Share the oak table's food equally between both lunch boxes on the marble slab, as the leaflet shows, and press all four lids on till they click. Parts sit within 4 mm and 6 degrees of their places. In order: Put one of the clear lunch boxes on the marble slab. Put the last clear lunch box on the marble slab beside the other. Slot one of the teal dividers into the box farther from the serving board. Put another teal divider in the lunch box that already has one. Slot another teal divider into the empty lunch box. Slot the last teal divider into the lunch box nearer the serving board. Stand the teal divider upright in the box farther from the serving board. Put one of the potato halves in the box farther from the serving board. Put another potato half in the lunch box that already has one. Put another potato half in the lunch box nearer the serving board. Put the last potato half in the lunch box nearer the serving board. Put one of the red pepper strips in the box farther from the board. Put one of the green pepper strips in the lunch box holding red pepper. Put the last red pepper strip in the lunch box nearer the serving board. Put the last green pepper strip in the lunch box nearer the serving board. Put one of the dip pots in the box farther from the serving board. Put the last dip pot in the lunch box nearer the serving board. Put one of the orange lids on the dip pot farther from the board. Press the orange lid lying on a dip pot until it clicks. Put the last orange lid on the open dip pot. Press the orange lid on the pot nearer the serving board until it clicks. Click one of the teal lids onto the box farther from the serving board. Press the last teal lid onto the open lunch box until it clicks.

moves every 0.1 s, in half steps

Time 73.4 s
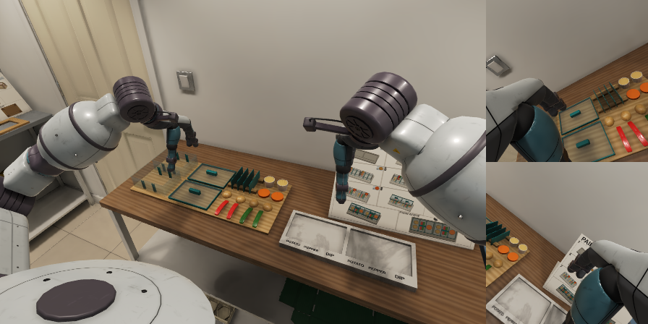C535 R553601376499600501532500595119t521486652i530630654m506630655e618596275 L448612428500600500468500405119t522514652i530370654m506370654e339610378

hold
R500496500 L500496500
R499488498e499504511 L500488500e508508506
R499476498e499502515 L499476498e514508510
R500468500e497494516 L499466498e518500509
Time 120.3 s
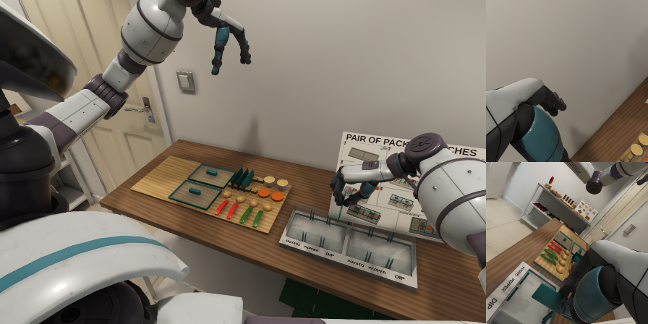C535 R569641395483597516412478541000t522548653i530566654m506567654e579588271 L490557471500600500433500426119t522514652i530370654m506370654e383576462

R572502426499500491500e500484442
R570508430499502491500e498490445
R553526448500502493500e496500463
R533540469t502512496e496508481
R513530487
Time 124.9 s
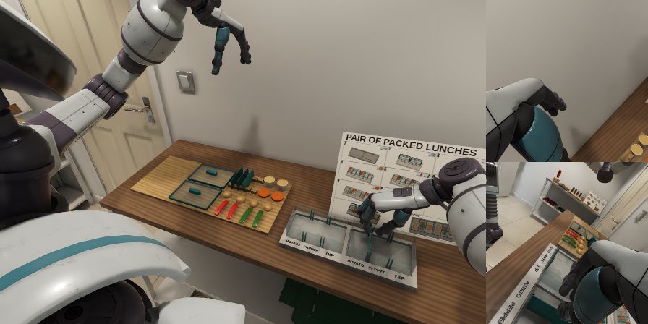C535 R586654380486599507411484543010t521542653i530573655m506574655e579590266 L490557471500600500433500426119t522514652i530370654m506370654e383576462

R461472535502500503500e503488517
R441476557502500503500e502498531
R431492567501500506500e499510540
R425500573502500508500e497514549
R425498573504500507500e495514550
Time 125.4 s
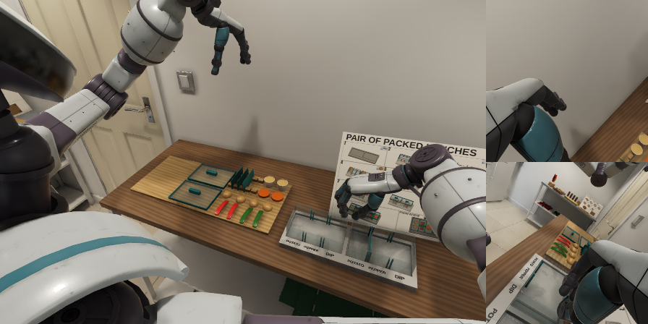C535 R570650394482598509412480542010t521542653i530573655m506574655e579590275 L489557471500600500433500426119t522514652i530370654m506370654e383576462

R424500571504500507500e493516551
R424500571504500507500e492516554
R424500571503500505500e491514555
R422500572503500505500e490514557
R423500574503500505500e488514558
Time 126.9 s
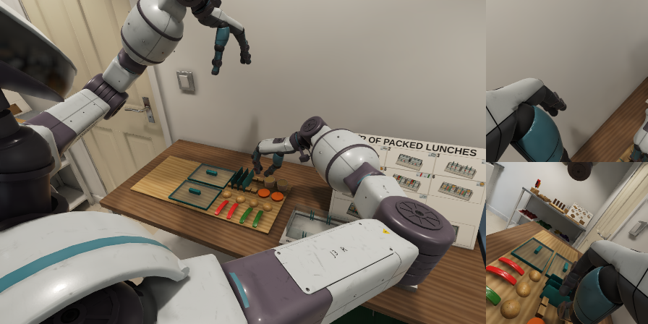C535 R509650452473595512414470541010t521542653i530573655m506574655e563598328 L490557471500600500433500426119t522514652i530370654m506370654e383576462

R433516563e458510562
R451532546e465518547
R470540527e474522527
R488532512e487518510
Re497506502
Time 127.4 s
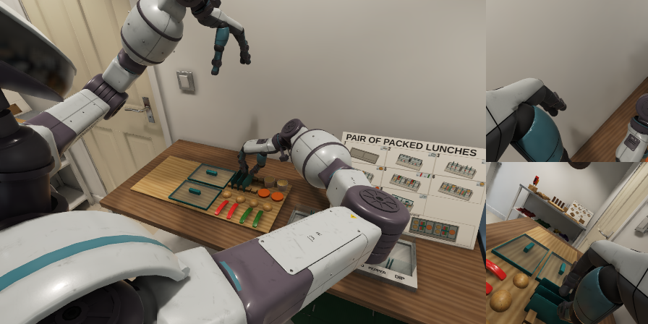C535 R497657463473595513414470541010t521542653i530573655m506574655e555602339 L489557471500600500433500426119t522514652i530370654m506370654e383576462

hold
hold
R497516499
R498532501
R500540500
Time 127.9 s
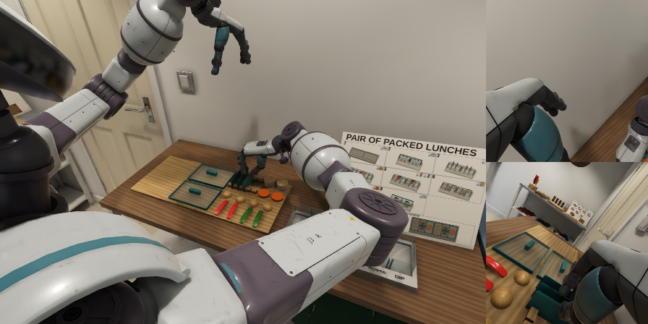C535 R497660463473595513414470541010t521542653i530573655m506574655e554604339 L489557471500600500433500426119t522514652i530370654m506370654e383576462

R503536501501500502500e493516500
R502522499
hold
hold
Rt500502500i500498500m500498500
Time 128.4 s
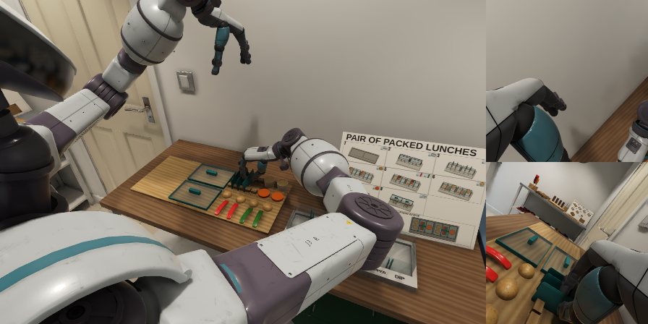C535 R497665463472595514414469541010t521542653i530573655m506574655e553606339 L490557471500600500433500426119t522514652i530370654m506370654e383576462

Rt500505500i500495500m500494500
hold
Rt500505500i500494500m500494500
Rt500505500i499495500m500495500
Rt500503499i499497499m500499499
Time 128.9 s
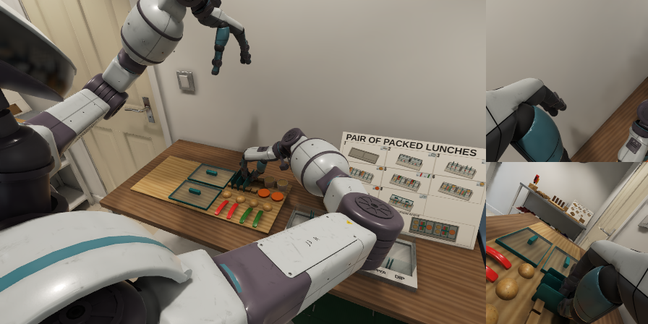C535 R497665463472595514414469541001t521546654i530567655m506567656e553606339 L490557471500600500433500426119t522514652i530370654m506370654e383576462

Rt501508497i499495497m500498498
Rt502512495i500494496m500497497
Ri500494497
R498494501i500493497m500496498
R498468501t501511497
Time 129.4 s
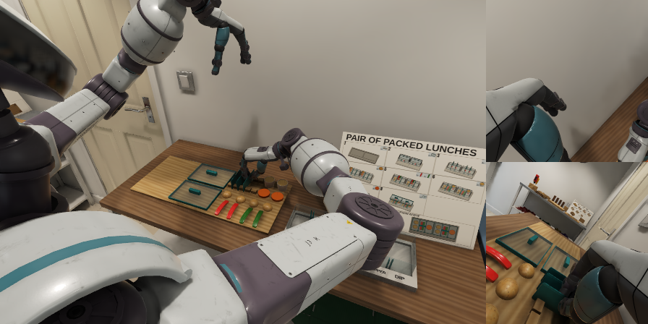C535 R497665463472595514414469541000t521548653i530567654m506567654e553606339 L490557471500600500433500426119t522514652i530370654m506370654e383576462

R500438500i500493498
R504416495e520454495
R512414488e526450489
R533428469e534460468
R558450449e541476448
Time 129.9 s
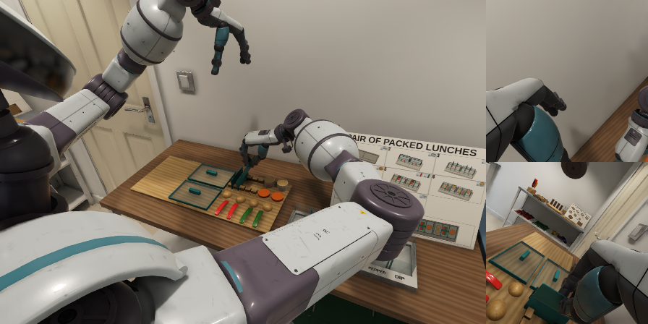C535 R500646460472595514414469541000t521548653i530567654m506567654e559596335 L489557471500600500433500426119t522514652i530370654m506370654e383576462

R577472433500500500500e545488431
R583492425e543496423
R585500424e537500422
R584498426e534498424
R583500425499500498500e530498426
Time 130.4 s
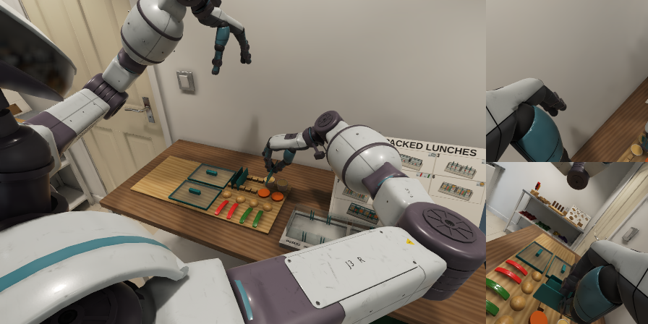C535 R519642443473595515414469541000t521548653i530567654m506567654e570594315 L490557471500600500433500426119t522514652i530370654m506370654e383576462

R585502424e527498425
R586498425499500498500e524492427
R585500424e521492429
R585500424498498497500e519492430
R585498424500498496500e515490432
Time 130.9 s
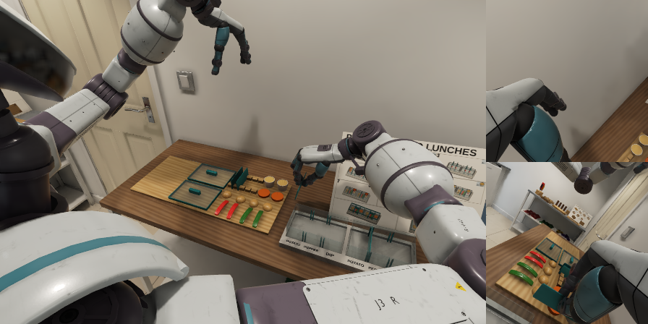C535 R542642423474596515414470541000t521548653i530567654m506567654e576592295 L490557471500600500433500426119t522514652i530370654m506370654e383576462

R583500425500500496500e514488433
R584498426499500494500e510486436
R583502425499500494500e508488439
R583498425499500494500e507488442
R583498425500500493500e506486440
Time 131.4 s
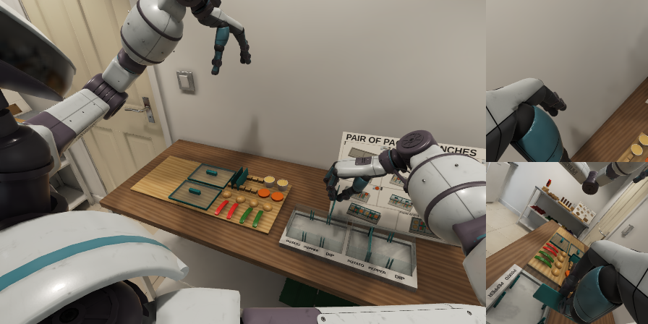C535 R566641401480597515412475541000t521548653i530567654m506567654e579589278 L490557471500600500433500426119t522514652i530370654m506370654e383576462

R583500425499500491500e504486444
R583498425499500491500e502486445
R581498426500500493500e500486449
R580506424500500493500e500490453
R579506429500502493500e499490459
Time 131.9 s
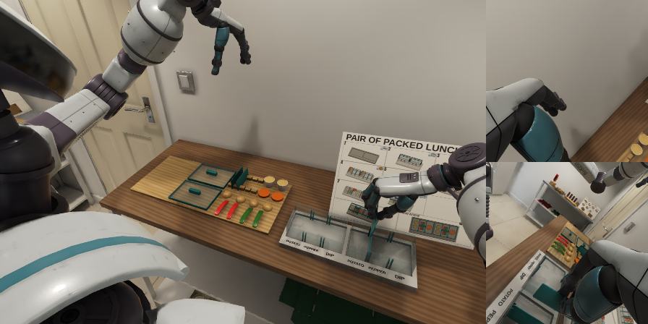C535 R588641381486598517411481541000t521548653i530567654m506567654e579586263 L489557471500600500433500426119t522514652i530370654m506370654e383576462

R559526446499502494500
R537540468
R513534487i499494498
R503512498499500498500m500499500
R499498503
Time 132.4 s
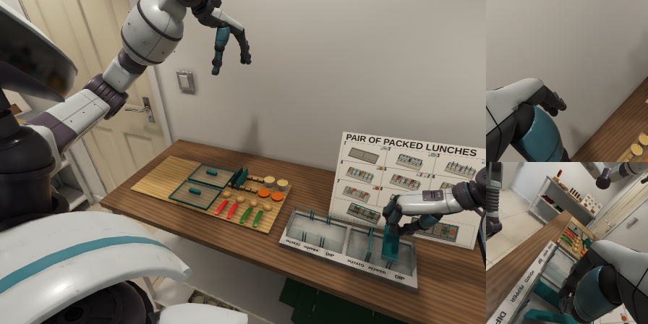C535 R597648373489598517411483542000t521552652i530565654m506564653e579588259 L490557471500600500433500426119t522514652i530370654m506370654e383576462

Rm500499500
Rm500498500
hold
R499502503t501504499i500496499m500499500
R477502521t501502499i500498499m500502500
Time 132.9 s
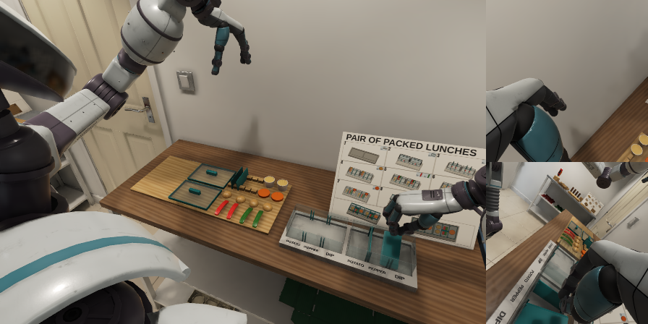C535 R597648373490598517411483542000t521551652i530565654m506563653e579588259 L490557471500600500433500426119t522514652i530370654m506370654e383576462

R452500540500500504500t500496500i500504500m500507501e502504522
R431500560500498507500t500492501i500508501m500510501e502506534
R423500570500498507500t500492501i500508501e502508543
R416504574497500507500e501514548
R419500574500500507500t501498500e499512549
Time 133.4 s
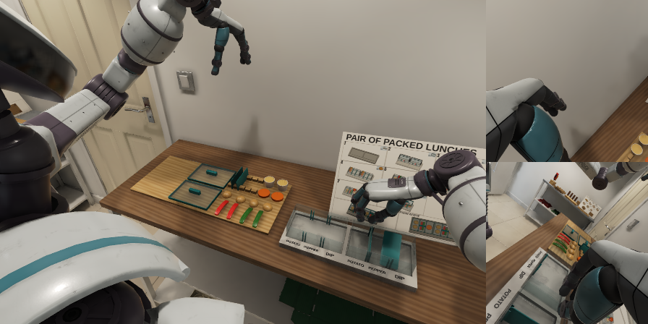C535 R580648388485598515411480542009t521543653i530573655m506573654e579590268 L489557471500600500433500426119t522514652i530370654m506370654e383576462

R418500573500500507500e497514553
R418502573500500507500e495514554
R416502574501500506500e494514557
R418502573501500506500e493514558
R418502573500500504500e490514562
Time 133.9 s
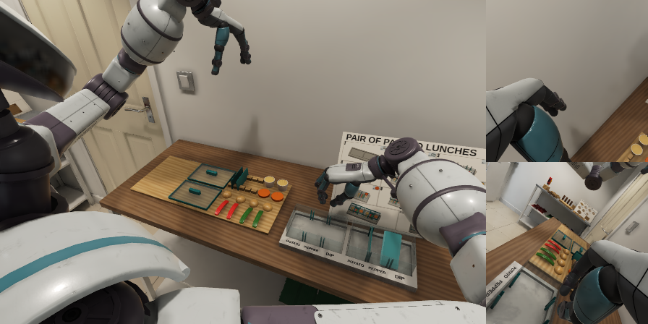C535 R557648408479597514413475541010t522543653i530574655m506573654e578593283 L489557471500600500433500426119t522514652i530370654m506370654e383576462

R419502574500500504500e488514566
R418502573500500504500e486514567
R418502573501500506500e485512568
R418500573500500504500e483510569
R418502573500500504500e479510571
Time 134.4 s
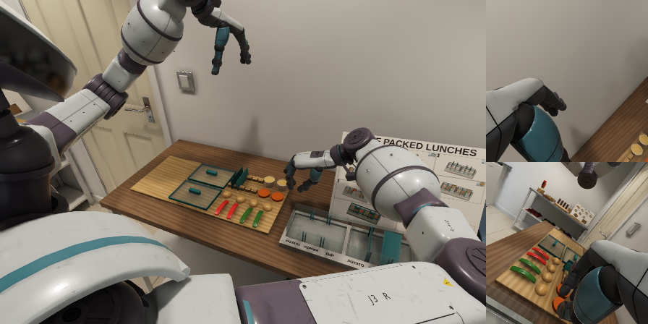C535 R535649427475596513413472541010t522543653i530574655m506573654e574596302 L490557471500600500433500426119t522514652i530370654m506370654e383576462

R418502573e475510571
R418502573e472508570
R416502574e469506572
R415504572501500502500e467506573
R416500574e463504574
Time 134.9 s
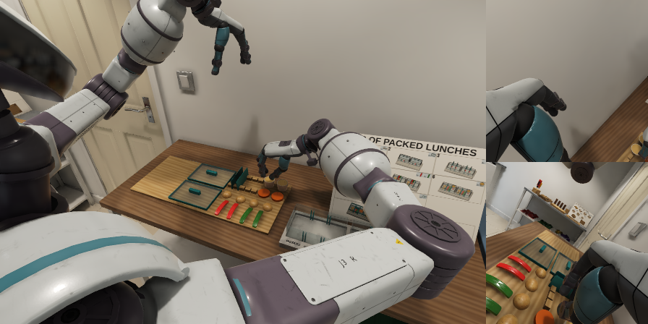C535 R513649447473595513414470541010t522543653i530574655m506573654e566598322 L489557471500600500433500426119t522514652i530370654m506370654e383576462

R418504573e458504574
R421508571e456506571
R427518565e456510566
R445532549e460518550
R466540532e469522530
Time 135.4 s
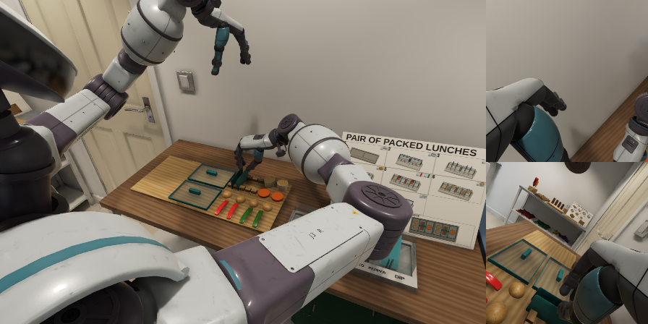C535 R493653464473595513414470541010t522543653i530574655m506573654e554600340 L489557471500600500433500426119t522514652i530370654m506370654e383576462

R485532514501502502500e484518512
hold
hold
R500498500502500499500
hold
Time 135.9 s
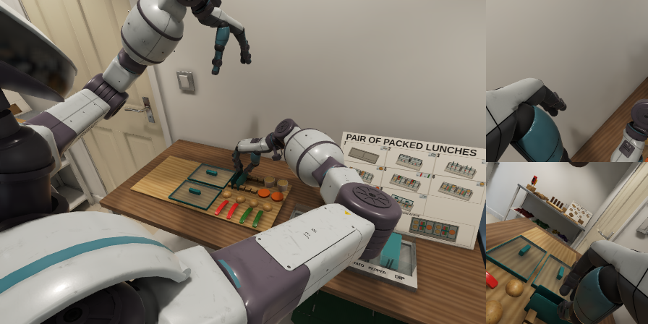C535 R492657466472595513414469542010t522543653i530574655m506573654e552602342 L490557470500600500433500426119t522514652i530370654m506370654e383576462

R498514501
R501530502
R503538501
R503536501
R500522500
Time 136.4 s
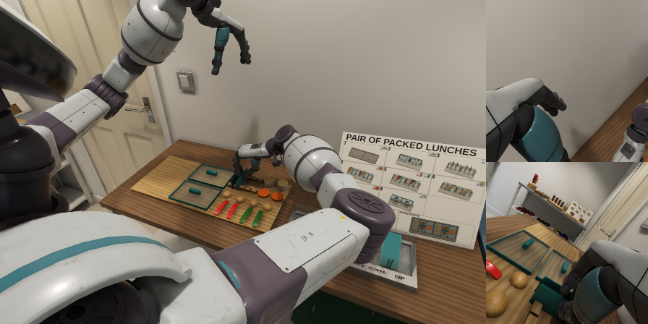C535 R492664466472595513414469541010t522543653i530574655m506573654e550606342 L490557471500600500433500426119t522514652i530370654m506370654e383576462

hold
R500500500
Ri500497499m500499500
Rt500504500i500494499m500495500
Ri500494500
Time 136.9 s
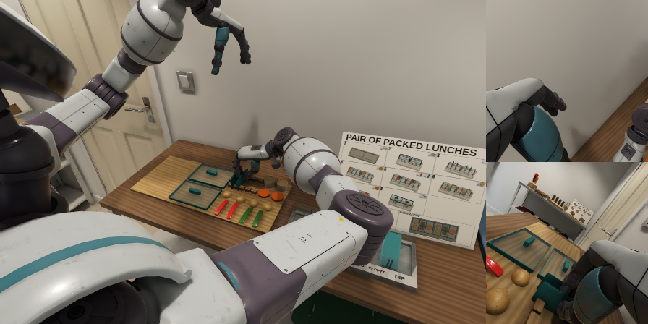C535 R491665466472595514414469541007t522544653i530571654m506572654e550607342 L489557471500600500433500426119t522514652i530370654m506370654e383576462

Rm500495500
Rt500503500i500495500m500495500
Rt500501500i500498499m500499500
Rt500506498i500496498m500499499
Rt501510496i500495497m500499498
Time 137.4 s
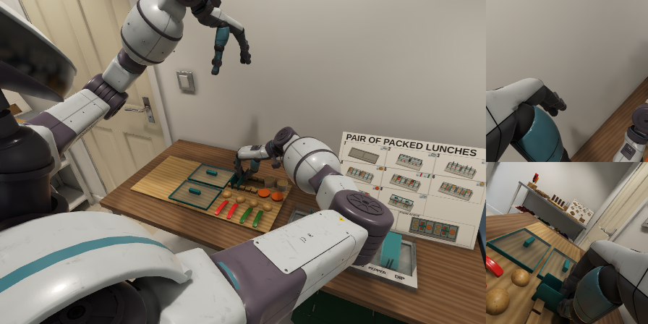C535 R492665466472595514414469541001t522546653i530567654m506567655e550607342 L489557471500600500433500426119t522514652i530370654m506370654e383576462

Rt501511496i500494497m500498498
Ri500493498m500496499
Rm500496499
hold
hold
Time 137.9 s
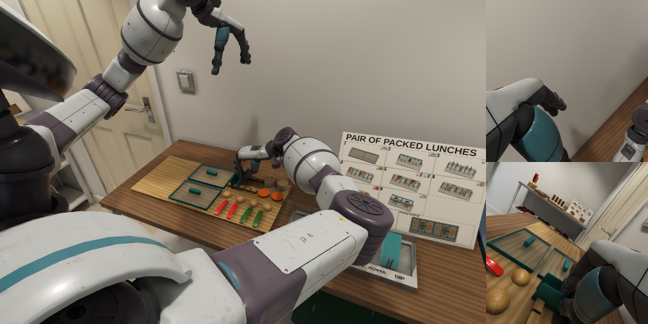C535 R492665466472595514414469541000t522547652i530566654m505567654e550607342 L489557471500600500433500426119t522514652i530370654m506370654e383576462

R500468500e509478499
R502436499e518460499
R504414495e522452494
R506418487e523458488
R524426467e536462467
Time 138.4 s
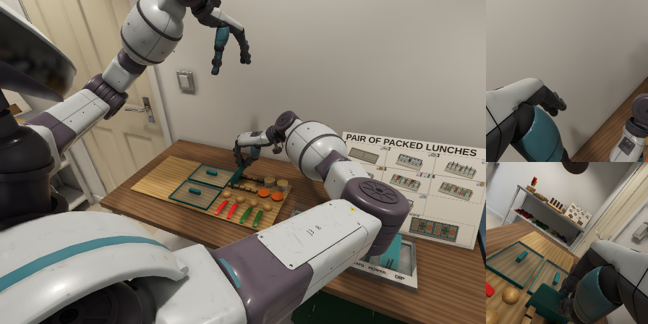C535 R493648464473595514414469541000t522547652i530566654m505567654e554598341 L489557471500600500433500426119t522514652i530370654m506370654e383576462

R546446444500500500500e548472443
R560472425500500500500e552486423
R566488416e549494415
R570496411499500498500e546496409
R568500411e542498410
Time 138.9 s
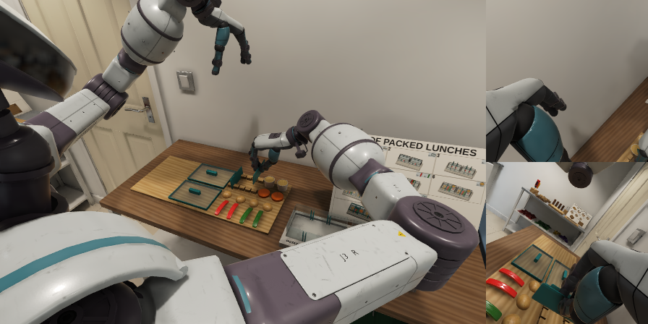C535 R509642443475596515414471542000t522547652i530566654m505567654e567593321 L490557471500600500433500426119t522514652i530370654m506370654e383576462

R568500411500498496500e539494409
R569502412500498496500e534490409
R569500412499500494500e530488410
R568498411500500493500e525486410
R566500412501500490500e522484408
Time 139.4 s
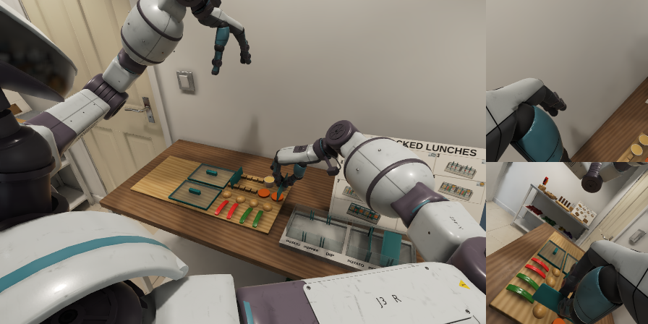C535 R527642420480597516412475541000t522547652i530566654m505567654e576591296 L490557471500600500433500426119t522514652i530370654m506370654e383576462

R566500412500500488500e518482410
R565502414500500488500e514482410
R563510418500500488500e508486416
R547526439e502496438
R528540462500500496500
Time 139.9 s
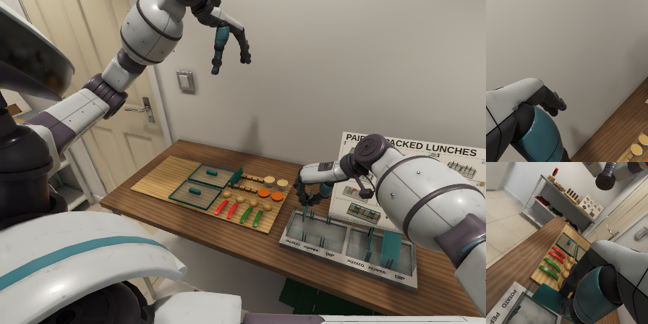C535 R543645401489598517411482542000t522547652i530566654m505567654e579587274 L489557470500600500433500426119t522514652i530370654m506370654e383575462

R511534484
hold
hold
hold
R502510499
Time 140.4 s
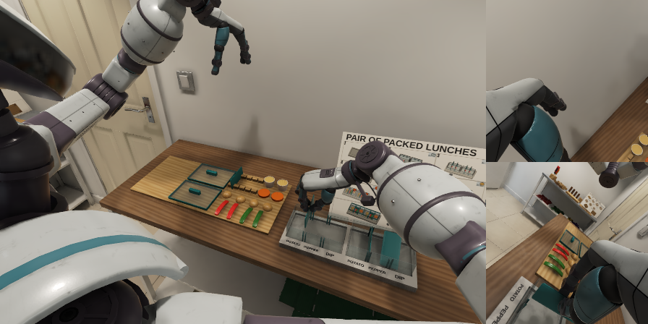C535 R543648400490598517411483542000t522547652i530566654m505567654e579589272 L489557471500600500433500426119t522514652i530370654m506370654e383576462

R502522499501502502500
R501522497499502505500
R501516497494500506500
R502514503491500505500
R501518506489500504500
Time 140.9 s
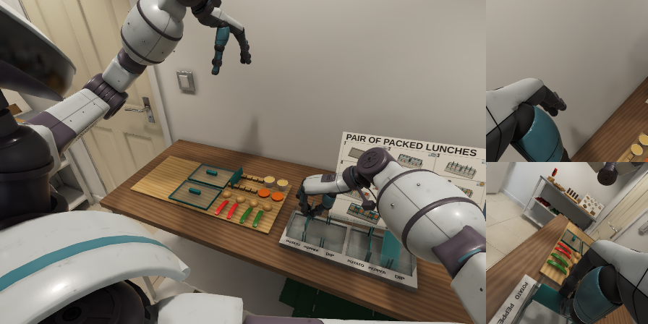C535 R544653399486598513412482543000t522547652i530566654m505567654e579591273 L490557471500600500433500426119t522514652i530370654m506370654e383575462

R502522508490500503500
R501528506493500504500
R502536503e497510511
R500540500
R500534500
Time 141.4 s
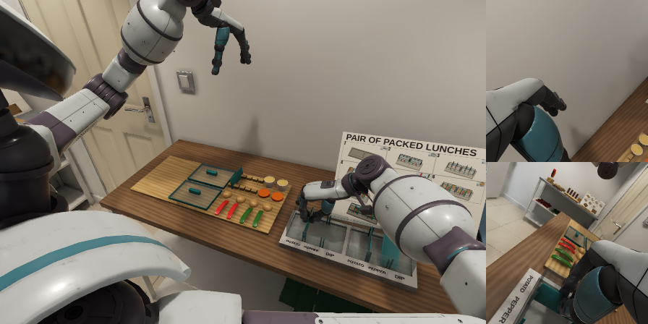C535 R544662400483598509412481544000t522547652i530566654m505567654e578594277 L490557471500600500433500426119t522514652i530370654m506370654e383575462

R500526500
R500512500
hold
hold
hold
Rt501505499i499497499m500498499
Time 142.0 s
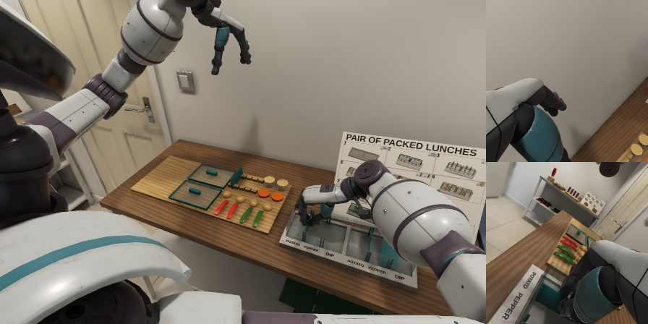C535 R544664400484598509412481544000t522547652i530566654m505567654e577596278 L490557471500600500433500426119t522514652i530370654m506370654e383576462

Rt500499500i500499500m500499500
Ri500501500m500501500
hold
Rt500500499i500502500m500502500
Rt500499500m500502500
Rt500497500i500503500m500503500
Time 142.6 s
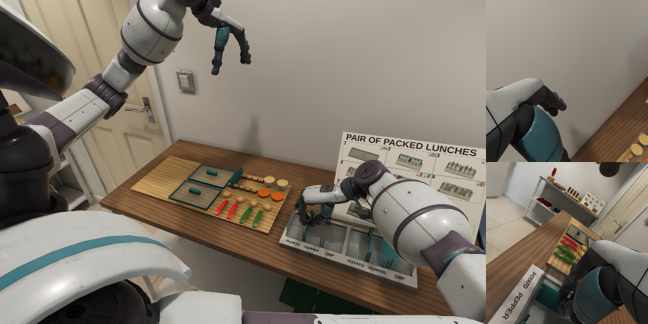C535 R544664400484598509412481544003t522545652i530568655m505569655e577596278 L490557471500600500433500426119t522514652i530370654m506370654e383576462

hold
Ri500504500m500504500
hold
R500488500t500500501
R500470500i500501500
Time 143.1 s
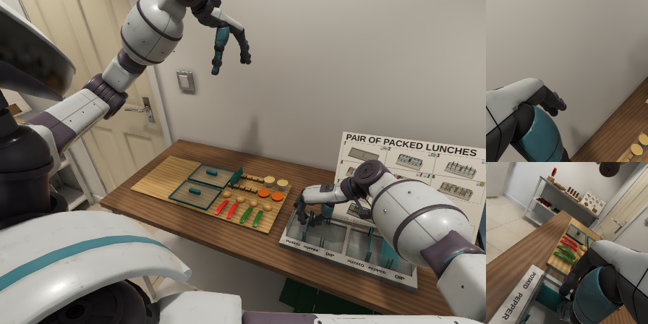C535 R544663400484598509412481544010t521543653i530572655m505573654e577596277 L490557471500600500433500426119t522514652i530370654m506370654e383576462

R500454500
R500452500e507474496
R500464500
hold
R501496502500500500500
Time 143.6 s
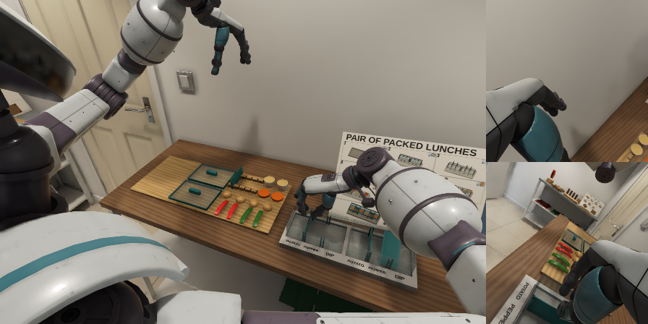C535 R544654400484598509412482544010t521543653i530573655m505573655e579591277 L489557471500600500433500426119t522514652i530370654m506370654e383576462

R501500502
hold
R490492511
R474476527501500502500
R455472550503498505500
